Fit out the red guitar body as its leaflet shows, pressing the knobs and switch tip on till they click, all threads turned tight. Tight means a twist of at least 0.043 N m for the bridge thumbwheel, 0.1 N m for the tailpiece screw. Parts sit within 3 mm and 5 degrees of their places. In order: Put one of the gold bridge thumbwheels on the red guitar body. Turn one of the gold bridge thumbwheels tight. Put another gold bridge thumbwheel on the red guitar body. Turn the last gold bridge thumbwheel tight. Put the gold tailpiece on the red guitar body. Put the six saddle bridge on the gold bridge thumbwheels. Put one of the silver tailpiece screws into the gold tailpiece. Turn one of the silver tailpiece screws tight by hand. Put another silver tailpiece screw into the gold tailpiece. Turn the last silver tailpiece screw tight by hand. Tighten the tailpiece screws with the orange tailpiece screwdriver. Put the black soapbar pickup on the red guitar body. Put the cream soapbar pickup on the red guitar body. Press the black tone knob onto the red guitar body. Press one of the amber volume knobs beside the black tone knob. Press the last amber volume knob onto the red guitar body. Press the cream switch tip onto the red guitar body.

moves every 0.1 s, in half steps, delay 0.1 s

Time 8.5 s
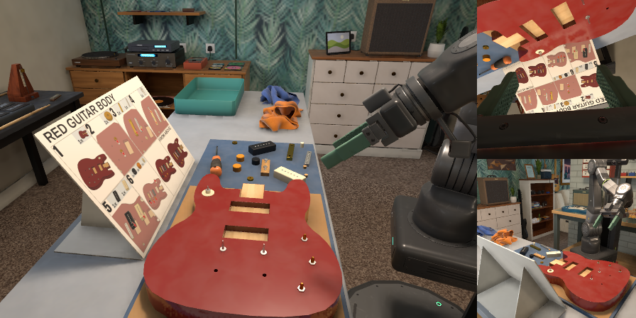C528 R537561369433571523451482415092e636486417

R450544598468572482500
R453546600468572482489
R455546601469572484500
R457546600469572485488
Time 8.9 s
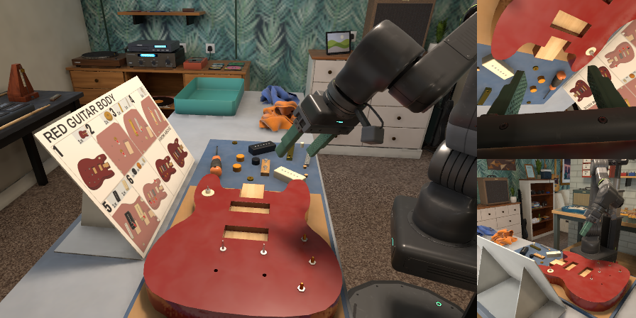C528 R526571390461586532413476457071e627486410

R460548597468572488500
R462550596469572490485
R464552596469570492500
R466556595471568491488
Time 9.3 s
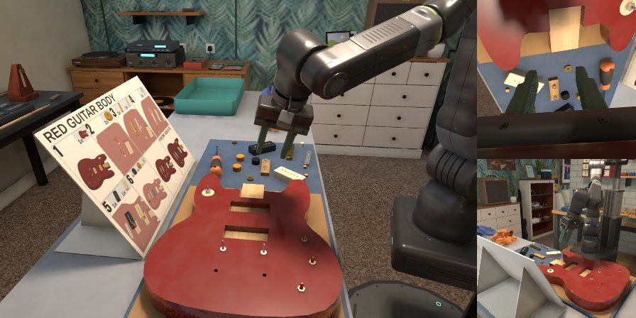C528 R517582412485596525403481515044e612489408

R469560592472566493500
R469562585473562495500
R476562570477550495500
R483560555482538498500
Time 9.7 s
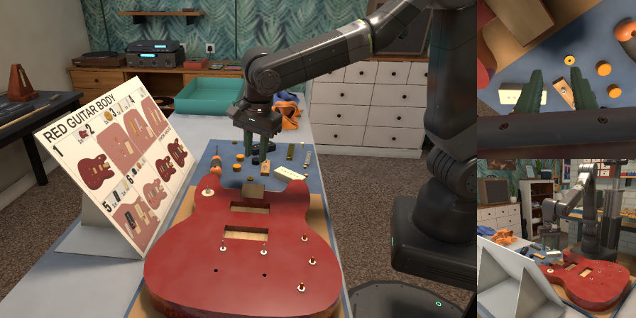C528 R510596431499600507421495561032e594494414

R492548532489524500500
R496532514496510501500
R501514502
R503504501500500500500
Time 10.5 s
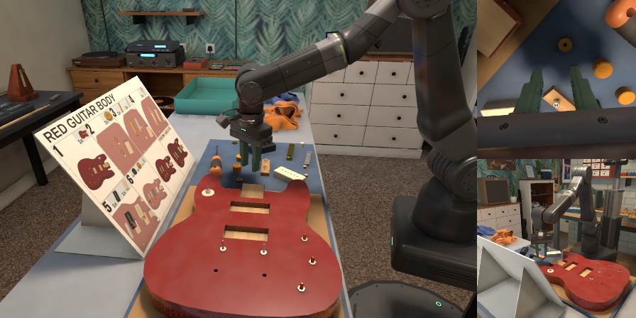C528 R508606437500600500431501572032e584499419

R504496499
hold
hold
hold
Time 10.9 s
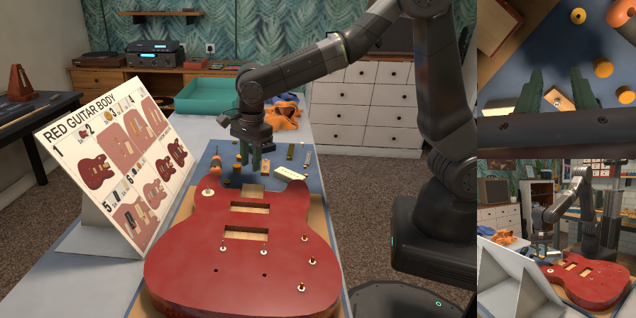C528 R508605437500600500431500572032e585499418

R492494496500498500500
R480488490500494500500
R460486482500478500500
R446488474501458502500
R446498474501444502500
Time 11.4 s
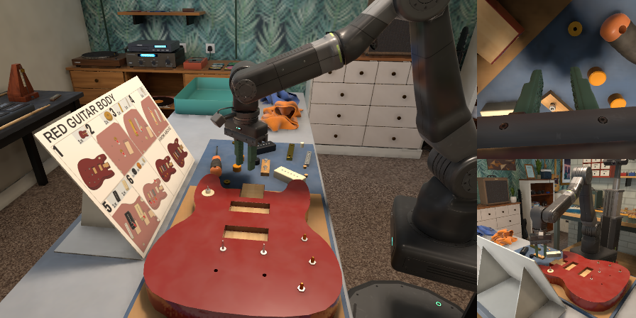C528 R503603435501600500426501567032e582500418

R455504480500438500500
R467508486500446500500
R480506490498458501500
R487504494499472503500
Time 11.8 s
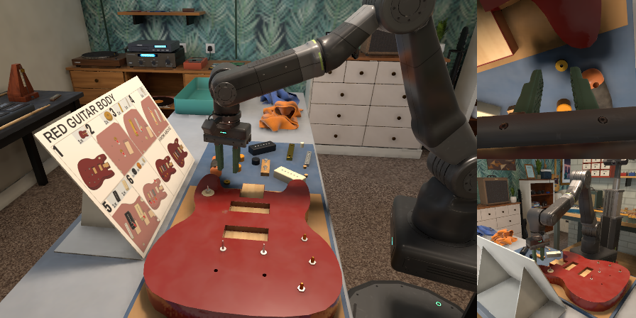C528 R492604430501600500405500530032e574505415

R493502498501484502500
R497500499500492500500
hold
R503500501
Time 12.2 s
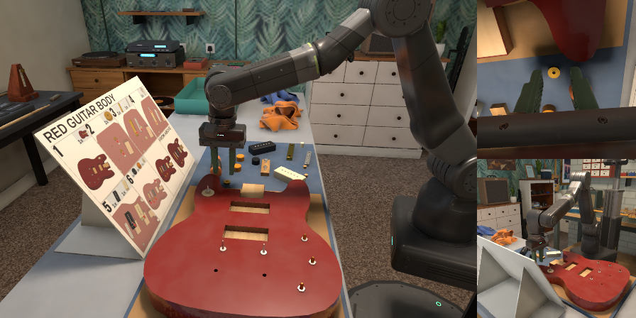C528 R490605429500600500401500515032e573506415

hold
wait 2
R506496506500490500500
R508494510500478500500
R508494512500460500500
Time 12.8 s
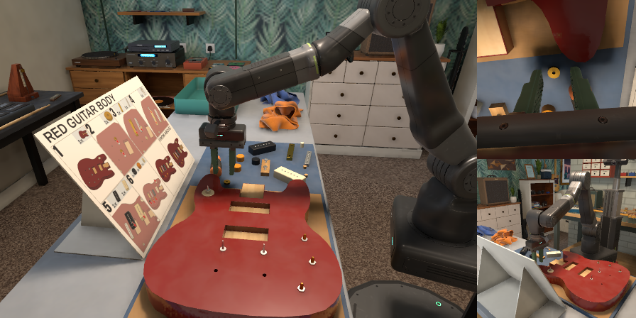C528 R490605429500600500401500512032e573506415

R508498512500444500500
R506500511501444502500
R505500507501452502500
R503500503500466500500
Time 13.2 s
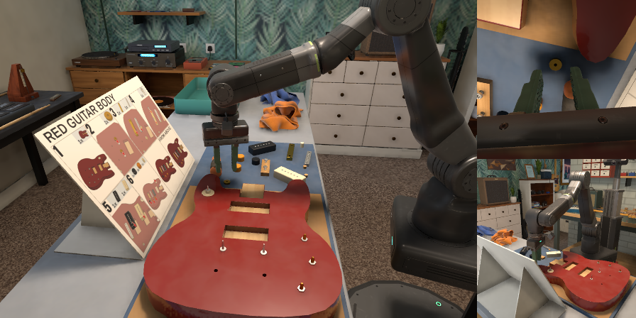C528 R492605432500600500403500476032e574506416

R503500501500480500500
R503500501500490500500
hold
hold
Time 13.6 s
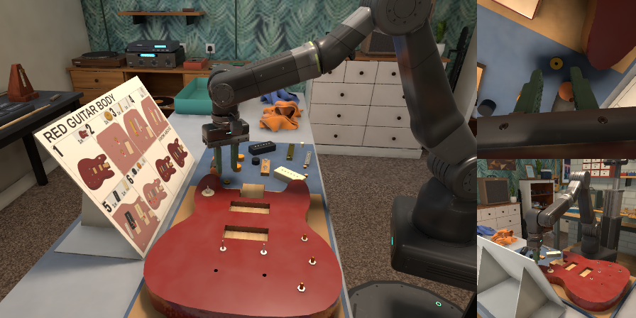C528 R492605432500600500409500459032e574506417

R503512501
R503526501
R502532499
R502530499
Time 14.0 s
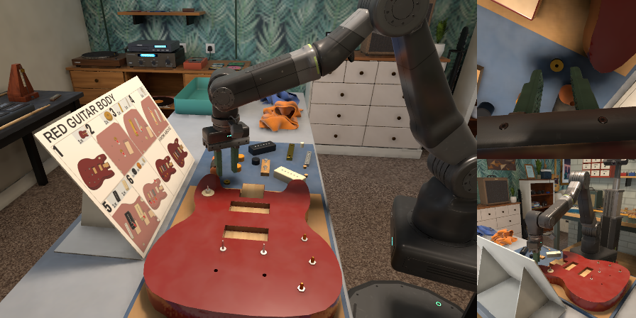C528 R492608432500600500409500459032e573506417

R502524499
R503518501
R503510501
hold
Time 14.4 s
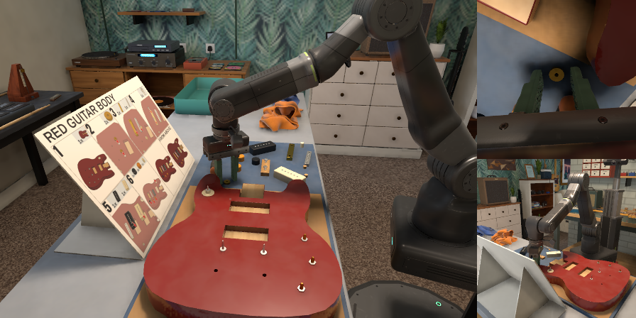C528 R492614432500600500409500459032e570508417

hold
R502498499500500500468
hold
hold
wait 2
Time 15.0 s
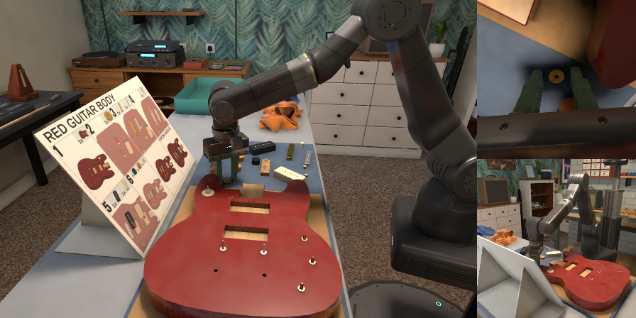C528 R492614432500600500409500459027e570508416

hold
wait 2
R503482501
R502462499
R502436493500496500500
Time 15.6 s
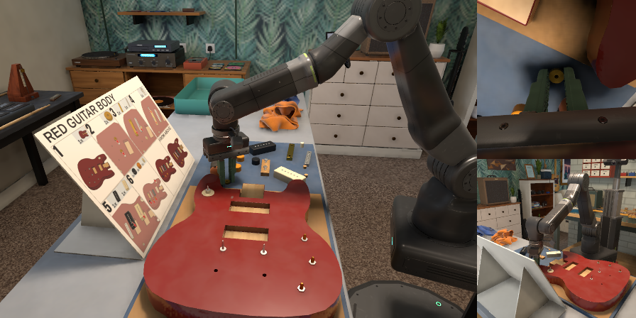C528 R492613432500600500409500459017e571508416

R501418478500488500500
R502414446500470500500
R503428414500454500500
R504454390500442500500
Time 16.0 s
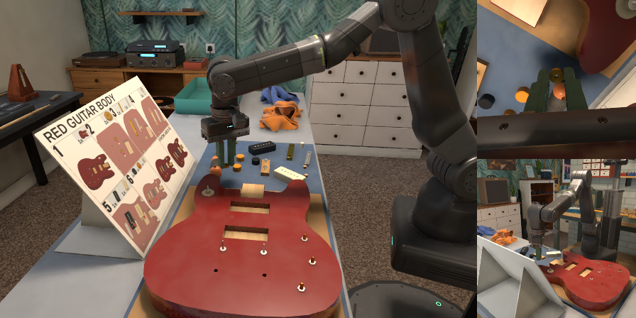C528 R492597426500600500414500448017e577503414

R502476380498436501500
R503492376498434501500
R505498375498432501500
R505498375500432500500
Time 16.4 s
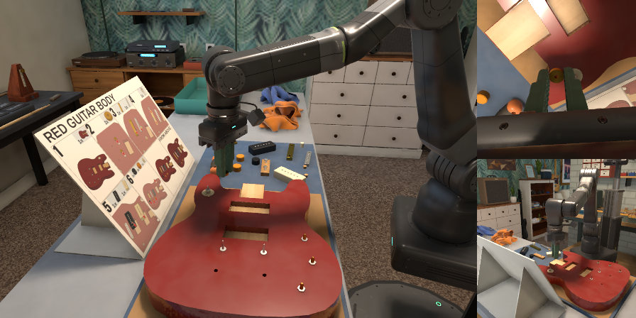C528 R492591401500600500447500415017e580502404

R504498380500434500500
R504502386498438501500
R503508395498444501500
R503512412498454501500
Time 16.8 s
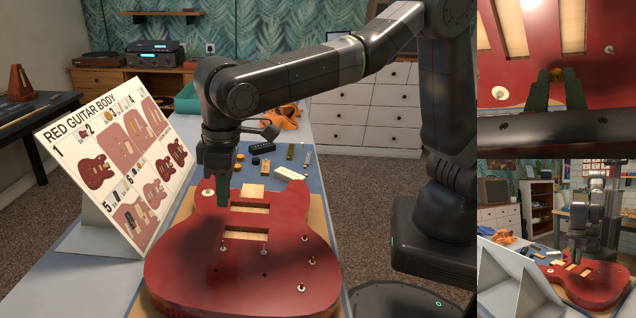C528 R493591374500600501495501400017e579505393

R504518433499464498500
R503520461500478500500
R502518482498490501500
R502508495498496501500
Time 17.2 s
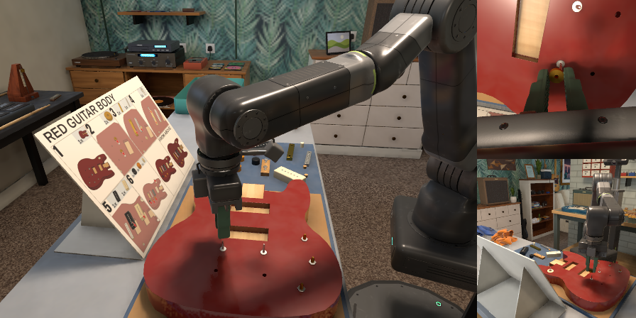C528 R493595359500600501523501403017e577509385

hold
hold
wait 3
R501498504
hold
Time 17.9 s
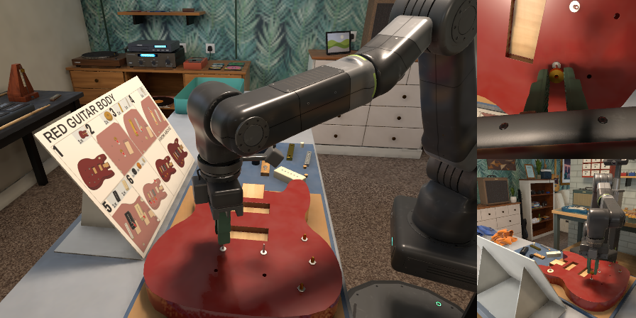C528 R493597358500600500525500403017e577509385

hold
hold
R503500501
R503504501
R502506499
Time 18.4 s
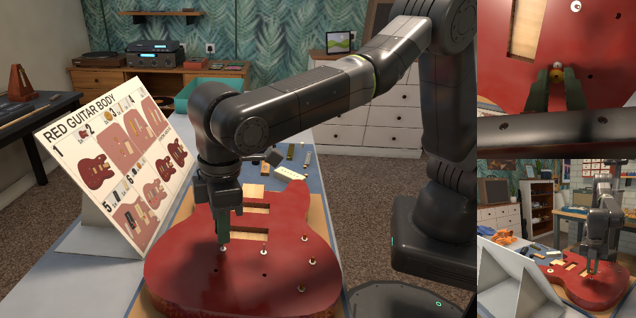C528 R493597358500600500525500403017e577509385

R502508499
R503508501
R503508501
R503508501
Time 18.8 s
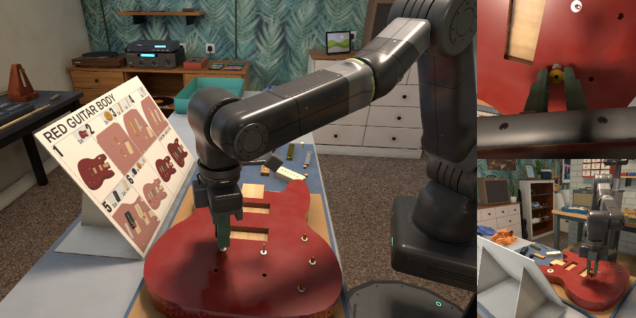C528 R493599358500600500525500403017e577510385

R503510501
R503510501
R503508501
R501508502
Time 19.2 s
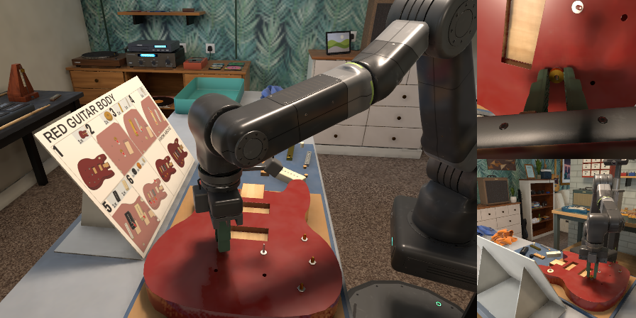C528 R493601358500600500525500403017e576510384

R501508502
hold
R501498502
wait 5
R501498504500550500500
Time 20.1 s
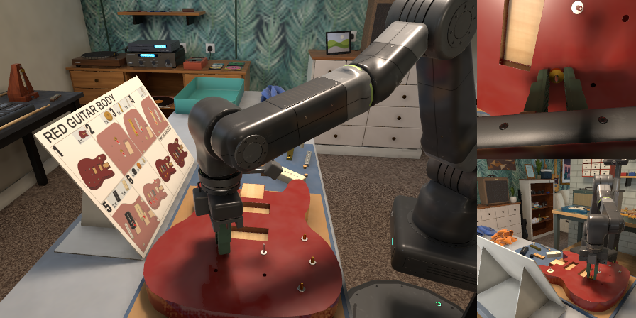C528 R493602358500600500525500403017e576510384

R501498504500600500500
R501498504500616500500
R501498504500618500500
R501498504500618500500
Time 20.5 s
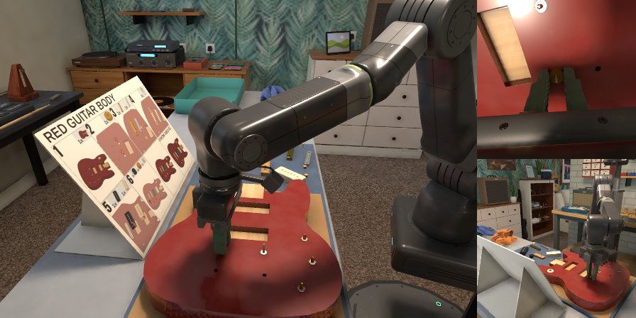C528 R493602358500600500467500406017e576510384

R501498504500618500500
R501498504502618499500
R501498504502618499500
R501498504502618499500
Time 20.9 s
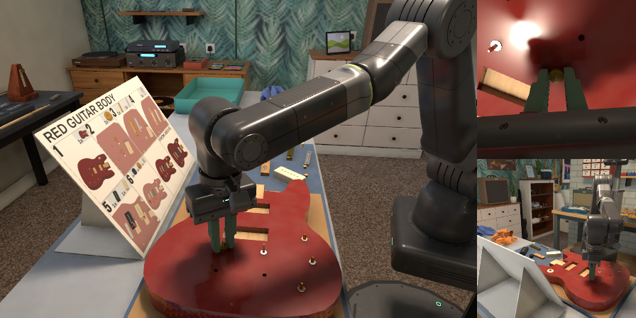C528 R493602358500600499406500466017e576510384

R501498502500618500500
R501498502500620500500
R501498502500620500500
R501498502500618500500
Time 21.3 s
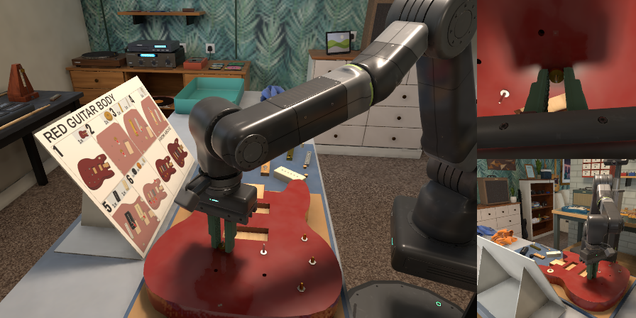C528 R493602358500600499415500552017e576510384

R501498502500618500500
R501498502500618500500
R501498502500618500500
R501498502500618500500
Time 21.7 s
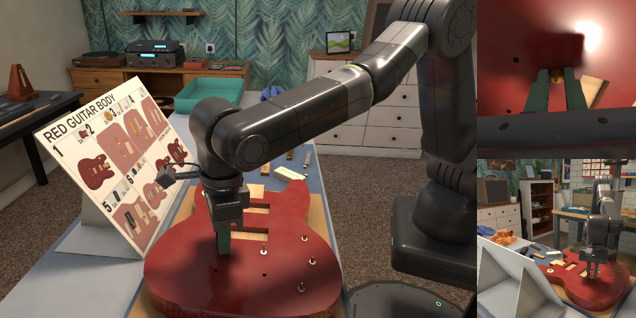C528 R493602358500600500487500599017e576510384

R501498502500618500500
R501498502500618500500
R501498502500618500500
R501498502500618500500
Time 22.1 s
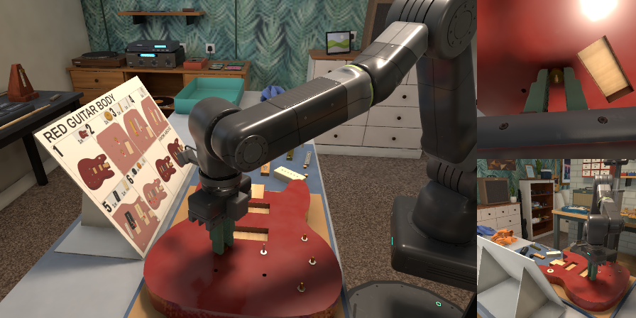C528 R493602358500600500569500572017e576510384

R501498502500618500500
R501498502501618502500
R501498502501616502500
R501498502500616500500
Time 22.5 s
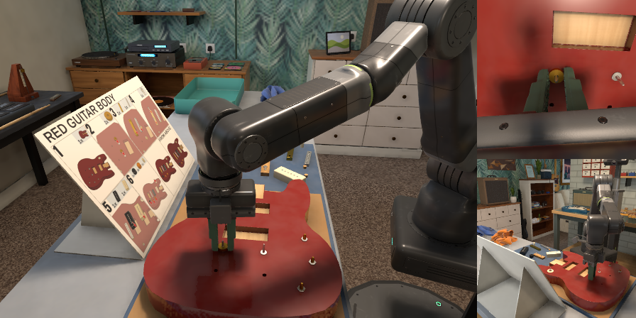C528 R493602358500600500600500491017e576510384

R501498504500610500500
R501498504500568500500
hold
R501498502500504500500
